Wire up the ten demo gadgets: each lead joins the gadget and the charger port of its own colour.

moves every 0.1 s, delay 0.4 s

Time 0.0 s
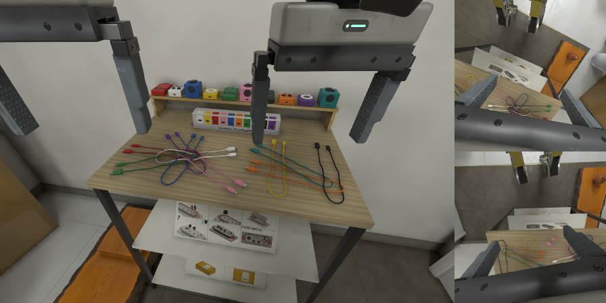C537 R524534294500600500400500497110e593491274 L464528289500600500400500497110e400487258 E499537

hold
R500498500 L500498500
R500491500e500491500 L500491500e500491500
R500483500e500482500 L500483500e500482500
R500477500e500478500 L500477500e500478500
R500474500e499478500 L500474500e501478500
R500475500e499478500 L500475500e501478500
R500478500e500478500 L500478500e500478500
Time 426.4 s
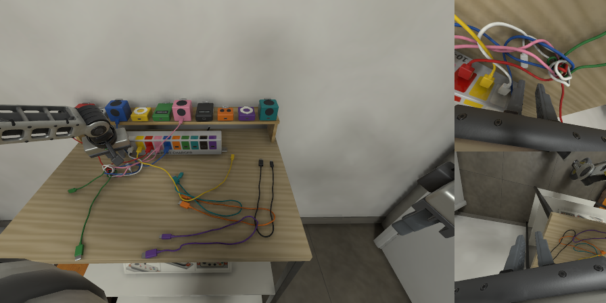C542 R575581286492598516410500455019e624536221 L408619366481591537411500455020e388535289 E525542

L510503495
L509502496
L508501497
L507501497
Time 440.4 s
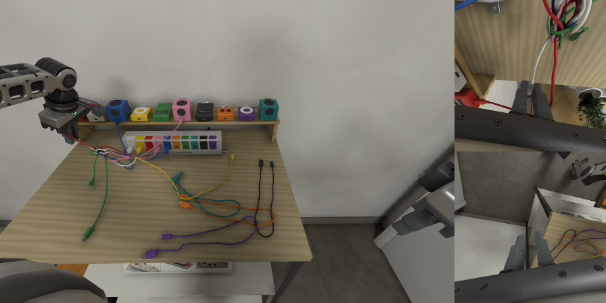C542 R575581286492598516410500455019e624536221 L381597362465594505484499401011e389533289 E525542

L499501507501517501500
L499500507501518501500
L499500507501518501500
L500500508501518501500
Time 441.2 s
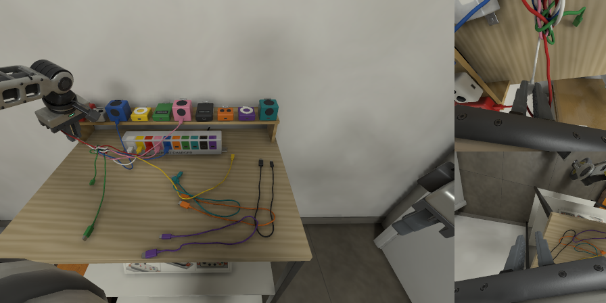C542 R575581286492598516410500455019e624536221 L381597367468593519451500413011e387533287 E525542

L501499508501518501500
L501499507501516501500
L501499507500514501500
L501499506500510500500
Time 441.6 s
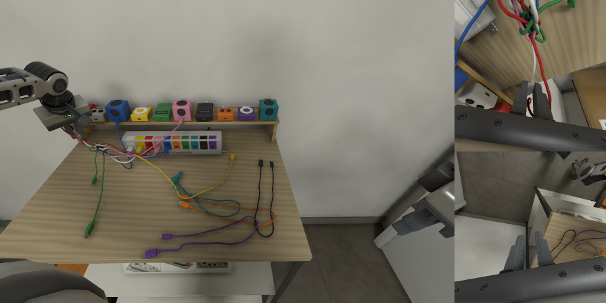C542 R575581286492598516410500455019e624536221 L381597370472592528429500430011e386533285 E525542

L501499505500507500500
hold
L500499500500501500500
hold
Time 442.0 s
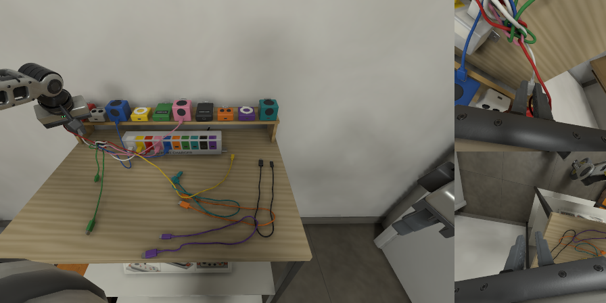C542 R575581286492598516410500455019e624536221 L382597374478591534415499448011e386533284 E525542

hold
L501505499500499499500
L503510497499497499500
L506515496498495499500
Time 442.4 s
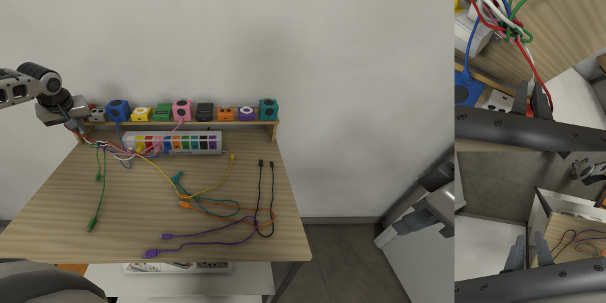C542 R575581286492598516410500455019e624536221 L382596374480591535413499451011e386533284 E525542

L508517495498494498500
L509519495497492498500
L511519495497491498500
L511518494497490498500
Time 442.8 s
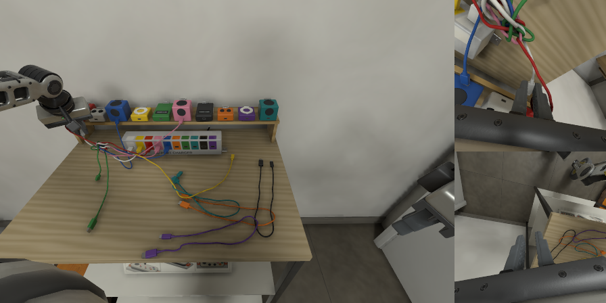C542 R575581286492598516410500455019e624536221 L383599374479592534414500449011e386533285 E525542

L512517494497490497500
L513517494497491497500
L513516495497491498500
L512514496497492498500e506500509
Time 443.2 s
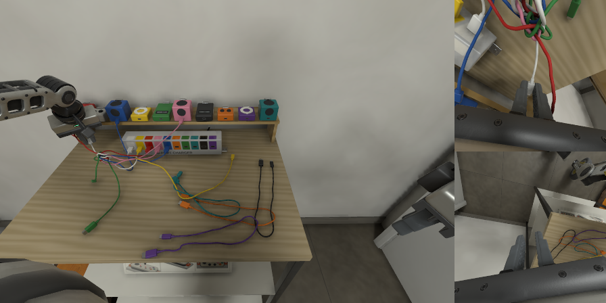C542 R575581286492598516410500455019e624536221 L387607371478594528421500438011e388534289 E525542

L511512496498494498500e506500509
L509507497
L506505498499498499500
hold
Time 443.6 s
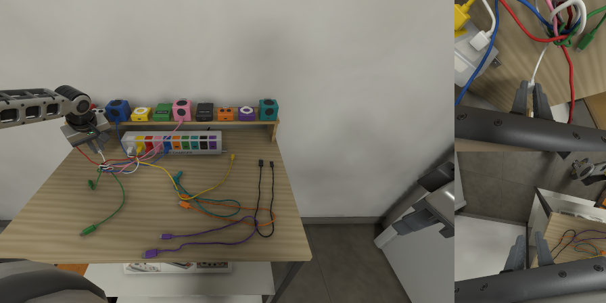C542 R575581286492598516410500455019e624536221 L392614369478595520431499428011e391536293 E525542

L501501500
hold
hold
hold
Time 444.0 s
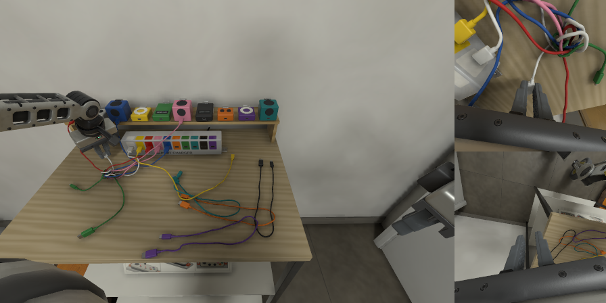C542 R575581286492598516410500455019e624536221 L396618368479596517434499425011e392536294 E525542

hold
hold
hold
hold
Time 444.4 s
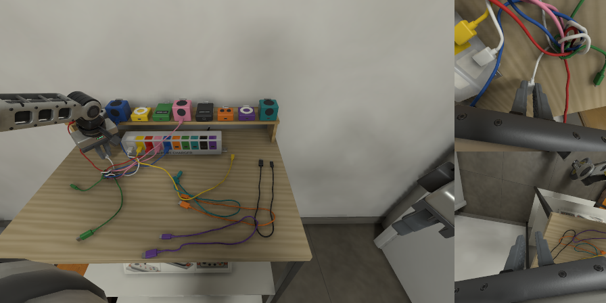C542 R575581286492598516410500455019e624536221 L396618368479596517434499425011e392536294 E525542

hold
hold
hold
hold
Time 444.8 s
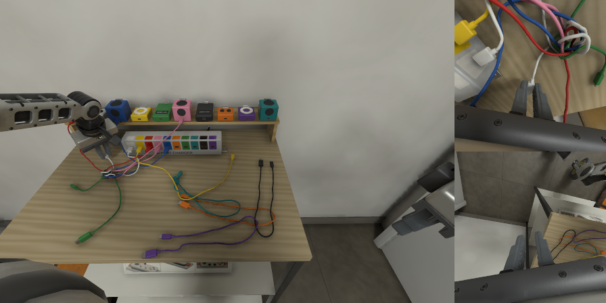C542 R575581286492598516410500455019e624536221 L396618368479596517434499425011e392536294 E525542

hold
hold
hold
hold
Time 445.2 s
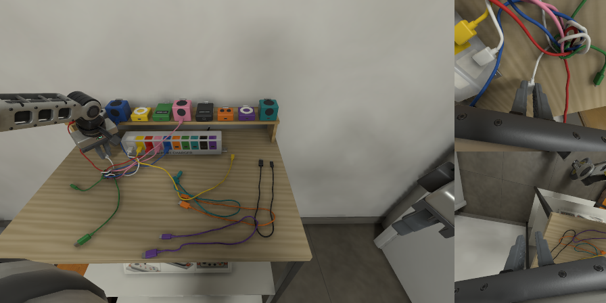C542 R575581286492598516410500455019e624536221 L396618368479596517434499425011e392536294 E525542

hold
hold
hold
hold
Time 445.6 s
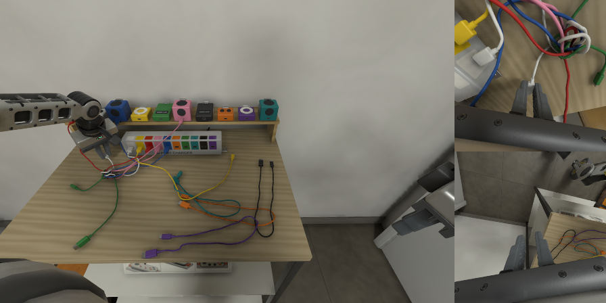C542 R575581286492598516410500455019e624536221 L396618368479596517434499425011e392536294 E525542

hold
hold
hold
hold
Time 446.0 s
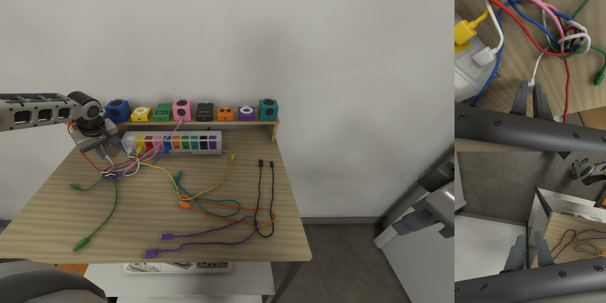C542 R575581286492598516410500455019e624536221 L396618368479596517434499425011e392536294 E525542

L500493498500498501500
L501486496500496501500
L501480494501492501500
L500477490501488501500
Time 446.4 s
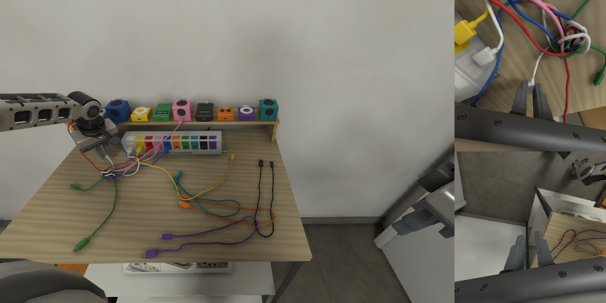C542 R575581286492598516410500455019e624536221 L396618368479596517434499425011e392536294 E525542

L497478486501484501500
L496482482500482502500
L494488480500481502500
L493493479500480502500
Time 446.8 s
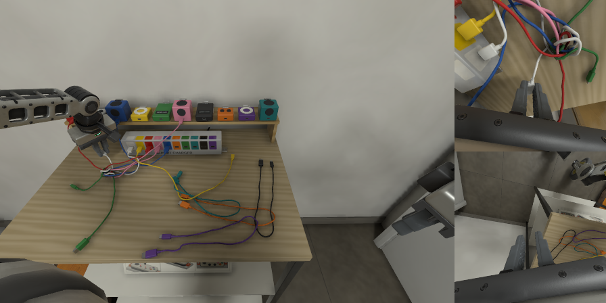C542 R575581286492598516410500455019e624536221 L396611366476596516441499419011e390534291 E525542

L490498477501481502500
L487502477501482502500
L484507479500485501500
L483512481499488501500
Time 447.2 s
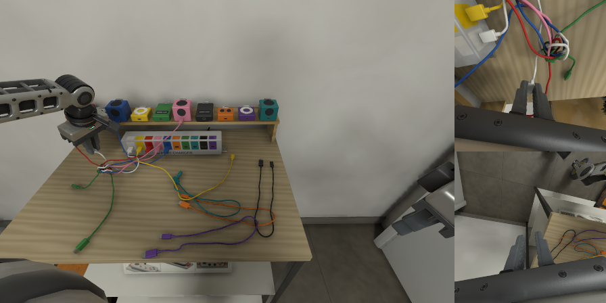C542 R575581286492598516410500455019e624536221 L394604358470595510465499406011e387533286 E525542

L483513484499491501500
L484513485499493500500
L487511486498495500500
L490509487
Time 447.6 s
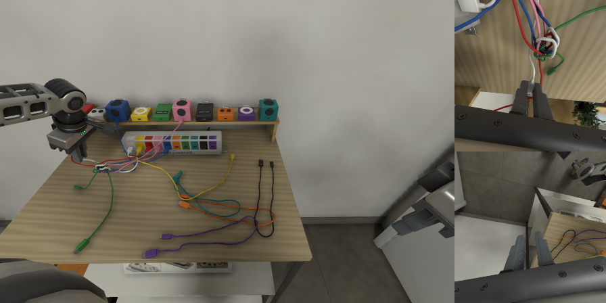C542 R575581286492598516410500455019e624536221 L388606349466594504489500401011e384533281 E525542

L493506488
hold
L495504489496498501500
hold
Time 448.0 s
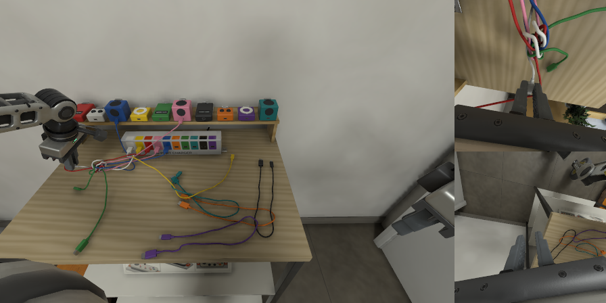C542 R575581286492598516410500455019e624536221 L383610347466594503496502400011e383533279 E525542

hold
hold
L501500501
hold
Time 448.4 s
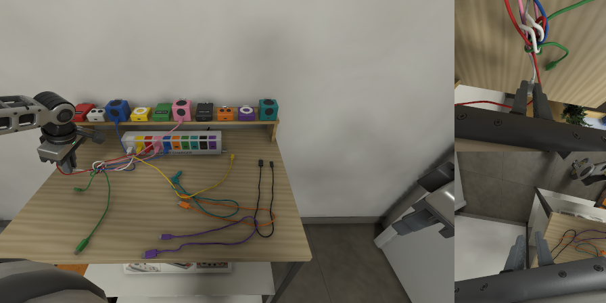C542 R575581286492598516410500455019e624536221 L381611344465594500499500400011e383533279 E525542

L500500500
hold
hold
L497499500
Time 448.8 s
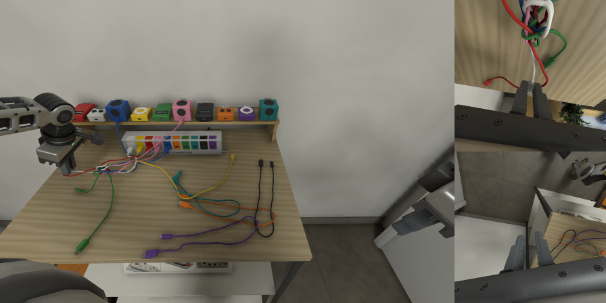C542 R575581286492598516410500455019e624536221 L382611344465594500498499400011e383533280 E525542

L495499500
L494499499
L494500499
L494500500501499500500
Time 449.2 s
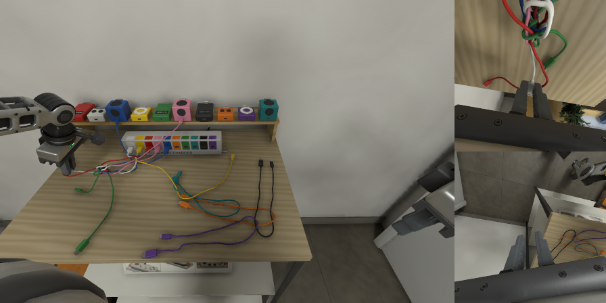C542 R575581286492598516410500455019e624536221 L381611344465594500498499400011e383533279 E525542

L494499500
L494499499
L494499499
L494499499
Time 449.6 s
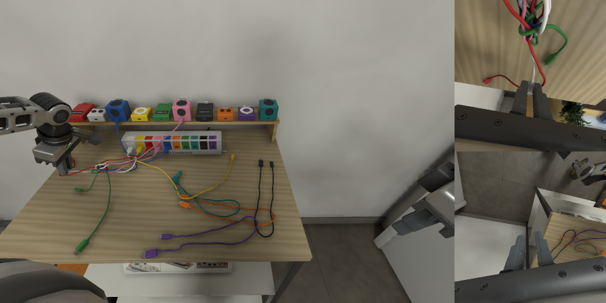C542 R575581286492598516410500455019e624536221 L379611344465594500498499400011e383533279 E525542

L494500499
L493500499
L493499499
L493499499499499501500
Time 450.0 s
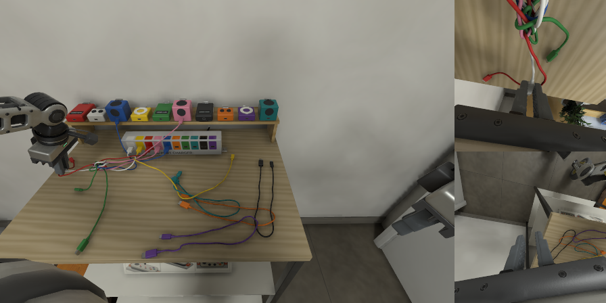C542 R575581286492598516410500455019e624536221 L377610344466594500499500400011e382533278 E525542

L493499499
L501500500500500500500
L503501499
hold
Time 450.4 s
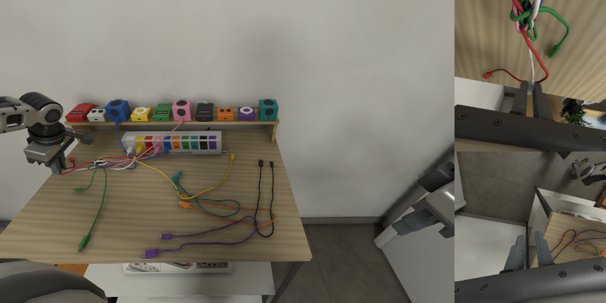C542 R575581286492598516410500455019e624536221 L375610344466594500499500400011e382533277 E525542

hold
hold
hold
L502498504499503501500
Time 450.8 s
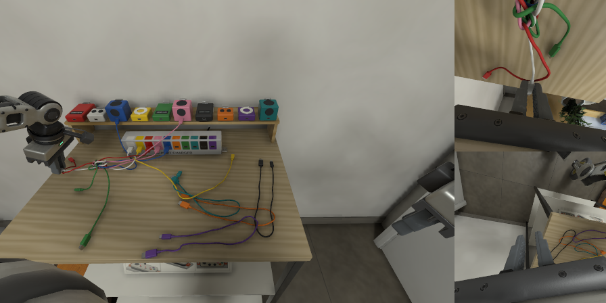C542 R575581286492598516410500455019e624536221 L375610344466594500499500400011e382533277 E525542

L506495510499506501500
L510492516500511501500
L512490520501516500500
L513488523501521500500
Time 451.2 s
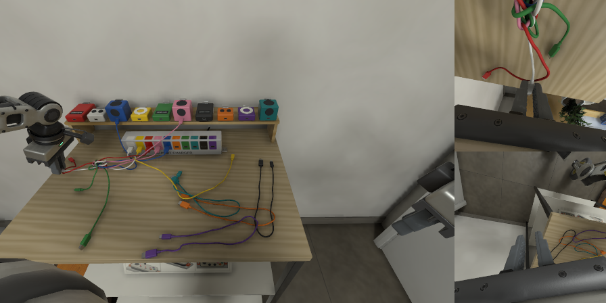C542 R575581286492598516410500455019e624536221 L375610345466594500498500400011e383533278 E525542

L511488523500524500500
L509489521500526500500
L507490520500526500500
L506490518501526500500
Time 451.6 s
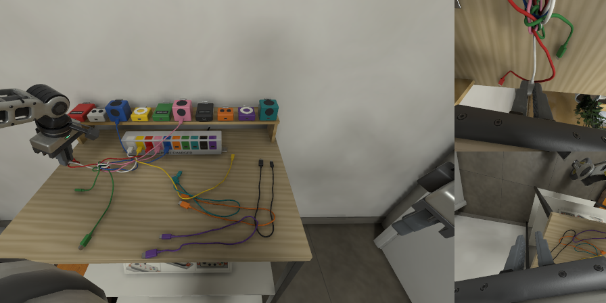C542 R575581286492598516410500455019e624536221 L380606353466594509475500403011e384533281 E525542

L505491517501527500500
L503492515500527501500
L502493514500526501500
L502495513501527500500
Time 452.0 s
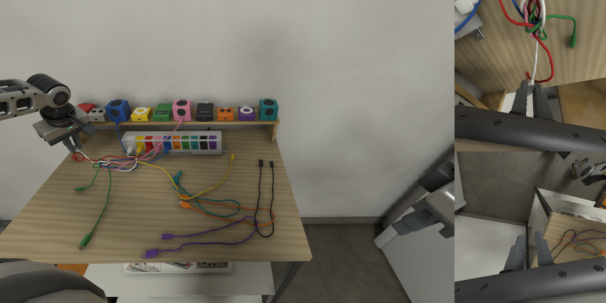C542 R575581286492598516410500455019e624536221 L383601361472594521440500420011e384533281 E525542

L502496512500527500500
L501496513500527500500
L501496514500526500500
L501497517501525501500
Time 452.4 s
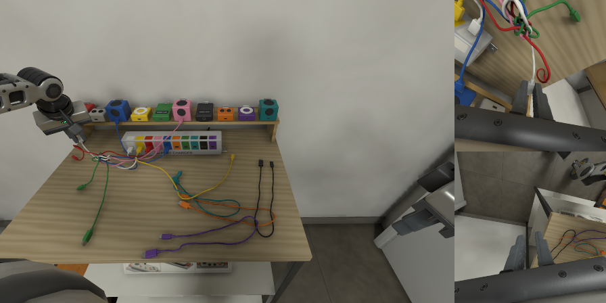C542 R575581286492598516410500455019e624536221 L384598368482593531414500450011e384533281 E525542

L501499521501523501500
L500500522500514501500
L499500520
L499500514
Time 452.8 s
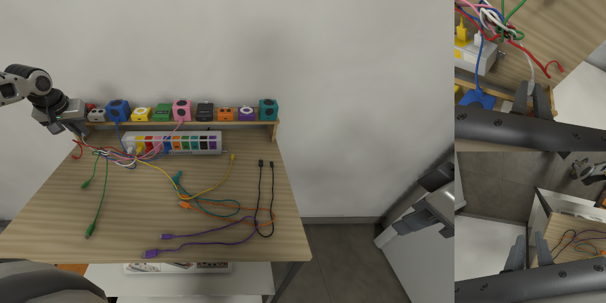C542 R575581286492598516410500455019e624536221 L385597374495593536401500486011e385533283 E525542

L499500509
L500500505
L500500502
hold
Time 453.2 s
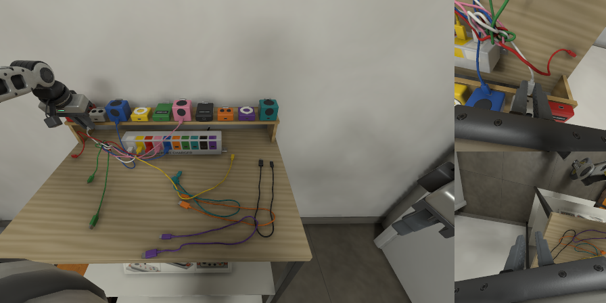C542 R575581286492598516410500455019e624536221 L385597382499593536400499498011e390534291 E525542

hold
hold
hold
hold
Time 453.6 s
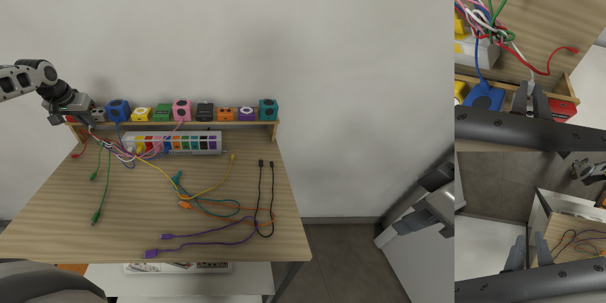C542 R575581286492598516410500455019e624536221 L385597383498593536400499498011e391534292 E525542

L499500501498500500500
L498500502495500500500
L499500503492500500500e515498519
L499501503491500500500
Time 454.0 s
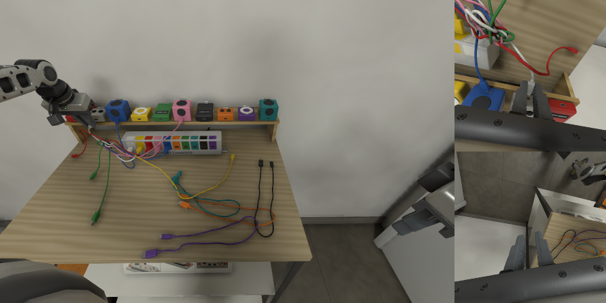C542 R575581286492598516410500455019e624536221 L385597383498593536400499498011e391534292 E525542

L499500503494500500500
L499500502496500500500
L500499502
L500500504
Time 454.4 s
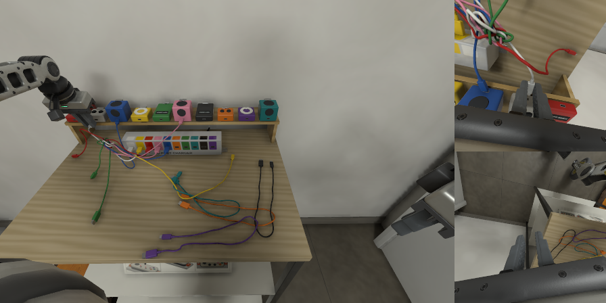C542 R575581286492598516410500455019e624536221 L384598384499596527400500498011e397535299 E525542

L499500506
L499500506
L499500507
L499500507
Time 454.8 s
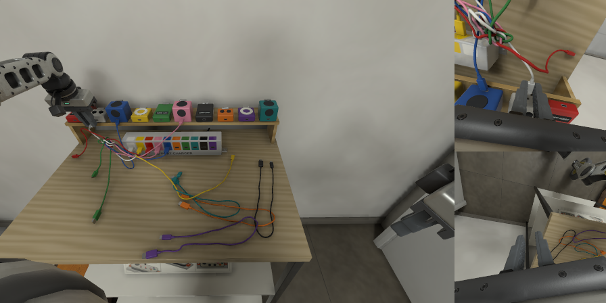C542 R575581286492598516410500455019e624537221 L384598386499597523400500498011e400535303 E525542

L500500509
L500500512
L499501514
L500501514e539508521
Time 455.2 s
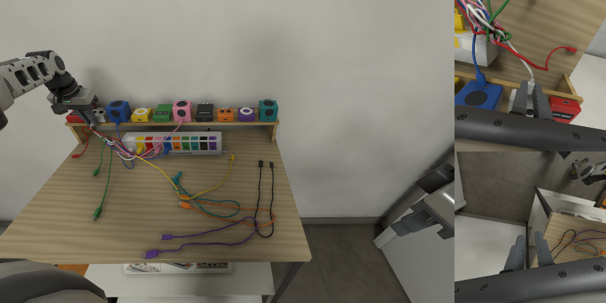C542 R575581286492598516410500455019e624537221 L384598388499598522400500498011e405536307 E525542

Le530507515
hold
hold
hold
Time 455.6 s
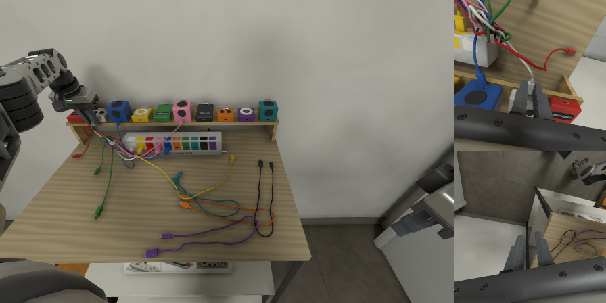C542 R575581286492598516410500455019e624537222 L384597389500598519400500498011e417538316 E525542

hold
L499500514e479495489
L499501510e457491478
L500502505
L500501501
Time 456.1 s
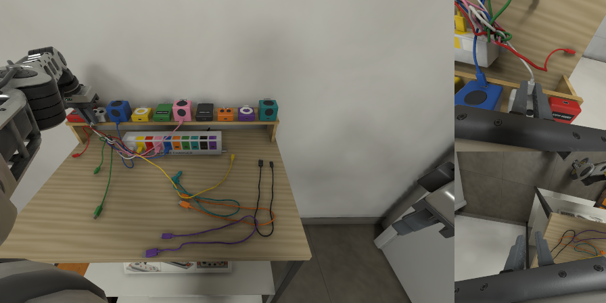C542 R575581286492598516410500455019e624536222 L384597389500598519400500498011e420539317 E525542

L500501498
L501500494
L501500490
L501500490
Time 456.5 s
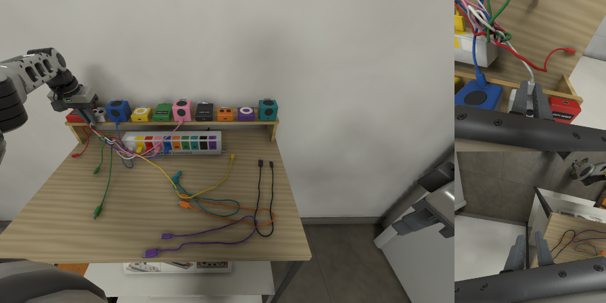C542 R575581286492598516410500455019e624536221 L384597388499598522400499498011e405535307 E525542

L501500493
L501500497
hold
hold
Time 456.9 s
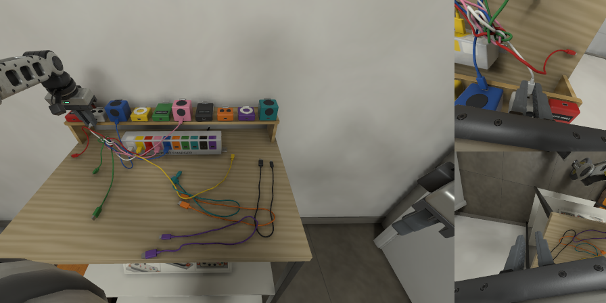C542 R575581286492598516410500455019e624536221 L384597385499597523400499498011e398534301 E525542

hold
hold
L499500505
L499500509
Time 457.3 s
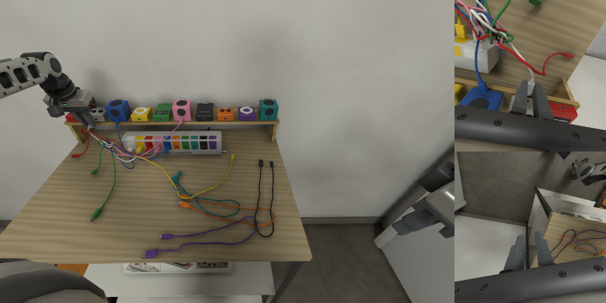C542 R575581286492598516410500455019e624536221 L385597383499597523400500498011e397534300 E525542

L500500509
L500499506
L499499503
hold
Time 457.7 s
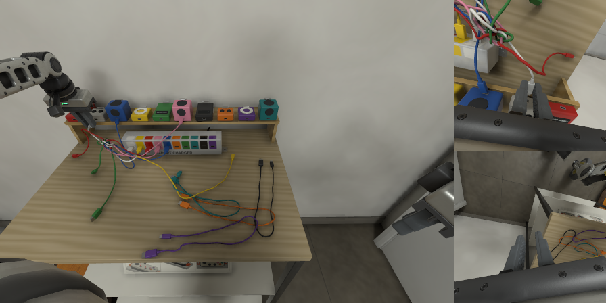C542 R575581286492598516410500455019e624536221 L384597385499597523400500498011e400535303 E525542

hold
hold
hold
L500499501
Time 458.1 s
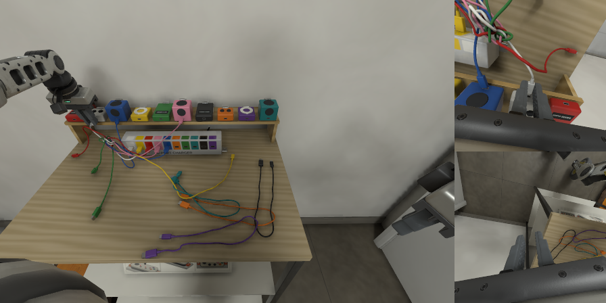C542 R575581286492598516410500455019e624536221 L384597387499597523400500498011e402535305 E525542

L499499502
L500499504
L500499507
L500499509
